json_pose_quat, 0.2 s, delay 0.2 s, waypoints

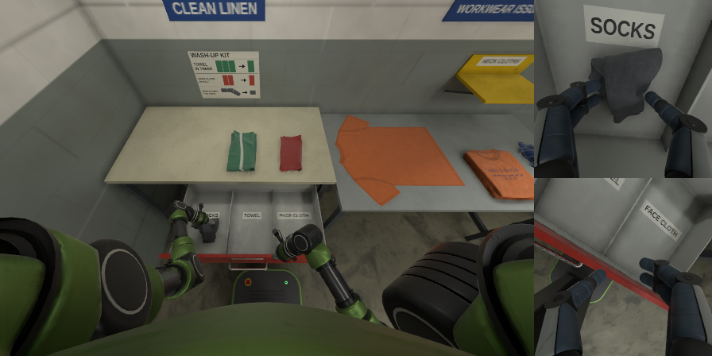R 264 -71 905, 30 0 -95, 62 -76 19, 46, tips 0 -32 145, 12 31 147, -12 31 147. L 409 348 713, 1 0 -100, 1 -100 0, 61, tips 0 40 145, 12 -39 147, -12 -38 147. Base. Camera 101 1 1707, 54 0 -84, 1 -100 0
{"right": {"position": [0.264, -0.071, 0.905], "rotation": [0.050, 0.927, 0.343, 0.141], "gripper": 0.046, "thumb": [0.000, -0.032, 0.145], "index": [0.012, 0.031, 0.147], "middle": [-0.012, 0.031, 0.147]}, "left": {"position": [0.409, 0.348, 0.713], "rotation": [0.000, -1.000, -0.005, -0.003], "gripper": 0.061, "thumb": [0.000, 0.040, 0.145], "index": [0.012, -0.039, 0.147], "middle": [-0.012, -0.038, 0.147]}, "base": [0.000, 0.000, 0.000]}

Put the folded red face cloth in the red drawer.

{"right": {"position": [0.324, -0.086, 0.923], "rotation": [0.018, 0.976, 0.190, 0.103], "index": [0.012, 0.031, 0.146], "middle": [-0.012, 0.031, 0.146]}, "left": {"position": [0.412, 0.347, 0.775], "rotation": [-0.005, -1.000, -0.005, -0.002], "index": [0.012, -0.038, 0.147]}, "base": [0.001, 0.001, -0.001]}
